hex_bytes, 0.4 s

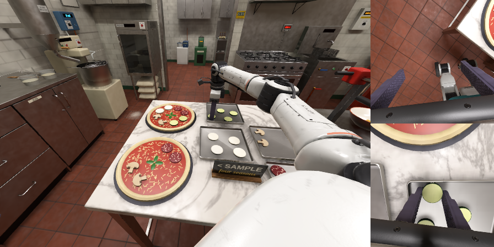R 157 427 629, 0 100 0, 26 0 97, 45. L -350 233 22, 0 100 0, 80 0 61, 128. Base. Head -37 38. Camera 444, 0 61 79, 100 0 0

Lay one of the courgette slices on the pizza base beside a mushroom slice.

801800774800800800B13800800800800800800000800800800800800
